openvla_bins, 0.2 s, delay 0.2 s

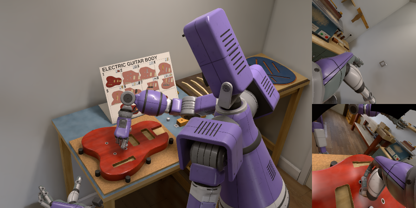R -141 194 1630, -4 81 58, -20 56 -80, 6, tips 17 32 106, 18 61 108, 7 45 63, -10 44 55. L -300 254 1121, -29 -57 77, 95 -23 19, 96, tips 15 12 123, 21 -106 124, 4 -106 125, -13 -107 122. Base. Camera 1181, 5 -81 -58

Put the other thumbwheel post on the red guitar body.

128 130 129 126 131 124 0 128 128 128 128 128 128 128 128 128 128 128 128 128 128 128 128 128 128 255 128 128 128 128 128 128 128 128 128 128 128 128 128 128 128
